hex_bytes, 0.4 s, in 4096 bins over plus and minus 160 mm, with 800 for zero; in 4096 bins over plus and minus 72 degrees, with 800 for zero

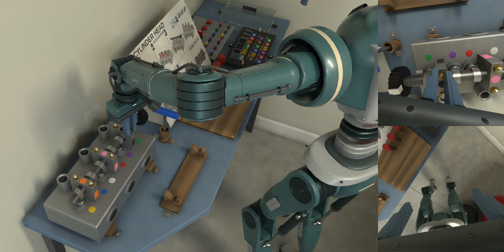R 443 526 1090, 0 100 0, 88 0 47, 110. L -113 775 729, 0 100 0, -66 0 -75, 12. Base. Camera 942, 5 72 69, 100 -7 0

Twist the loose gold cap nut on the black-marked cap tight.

80080080080080080000080A7FA80280C7FFD1EFFE800800800
